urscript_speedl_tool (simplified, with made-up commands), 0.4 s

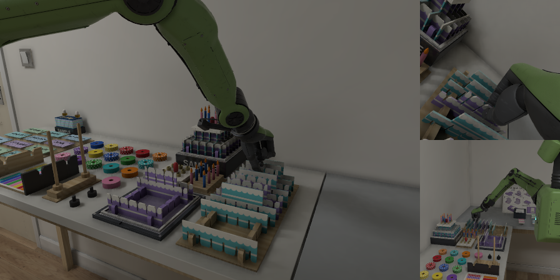R 126 292 695, 21 98 1, 52 -12 85, 0, tips 15 40 124, 16 53 126, 6 44 71, -10 40 63. Base. Camera 367, 0 29 96, 100 0 0

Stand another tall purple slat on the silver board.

speedl(in_tool([-0.009, 0.010, -0.054, 0.00, 0.00, 0.00]), a=5)
rq_move(255)
set_thumb([0.000, 0.000, 0.000])
set_index([0.000, 0.000, 0.000])
set_middle([0.000, 0.000, -0.010])
set_ring([0.001, 0.002, -0.005])
set_base([0.000, 0.000, 0.000])
